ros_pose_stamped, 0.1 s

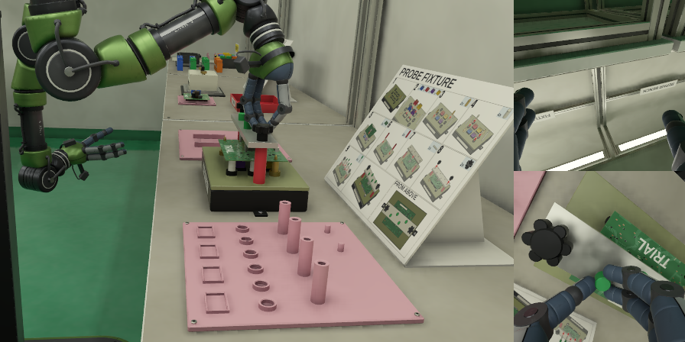R 487 -181 141, -2 6 -100, -64 77 6, 6, tips 0 -11 145, 12 12 146, -12 11 146. L 148 365 -28, 91 27 31, -32 94 13, 126, tips 0 75 145, 12 -74 147, -12 -74 147. Base. Camera 312 -1118 325, 17 95 -28, 99 -16 6
right_pose: {position: {x: 0.4868, y: -0.1814, z: 0.1406}, orientation: {x: 0.341, y: -0.940, z: -0.030, w: 0.001}}
right_gripper: {position: 0.0061}
right_thumb: {thumb_x: 0.0000, thumb_y: -0.0114, thumb_z: 0.1453}
right_index: {index_x: 0.0115, index_y: 0.0124, index_z: 0.1463}
right_middle: {middle_x: -0.0115, middle_y: 0.0113, middle_z: 0.1463}
left_pose: {position: {x: 0.1481, y: 0.3649, z: -0.0282}, orientation: {x: -0.044, y: 0.588, z: 0.173, w: 0.789}}
left_gripper: {position: 0.1261}
left_thumb: {thumb_x: 0.0000, thumb_y: 0.0751, thumb_z: 0.1455}
left_index: {index_x: 0.0115, index_y: -0.0740, index_z: 0.1466}
left_middle: {middle_x: -0.0115, middle_y: -0.0740, middle_z: 0.1466}
base: {forward: 0.0000, left: 0.0000, turn_left: 0.000}

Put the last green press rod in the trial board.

right_pose: {position: {x: 0.4867, y: -0.1814, z: 0.1407}, orientation: {x: 0.341, y: -0.940, z: -0.030, w: 0.001}}
right_gripper: {position: 0.0047}
right_thumb: {thumb_x: 0.0000, thumb_y: -0.0124, thumb_z: 0.1453}
right_index: {index_x: 0.0115, index_y: 0.0114, index_z: 0.1463}
right_middle: {middle_x: -0.0115, middle_y: 0.0103, middle_z: 0.1463}
left_pose: {position: {x: 0.1482, y: 0.3651, z: -0.0283}, orientation: {x: -0.044, y: 0.588, z: 0.173, w: 0.789}}
left_thumb: {thumb_x: 0.0000, thumb_y: 0.0752, thumb_z: 0.1454}
left_index: {index_x: 0.0115, index_y: -0.0741, index_z: 0.1465}
left_middle: {middle_x: -0.0115, middle_y: -0.0741, middle_z: 0.1465}
base: {forward: -0.0002, left: 0.0001, turn_left: 0.000}
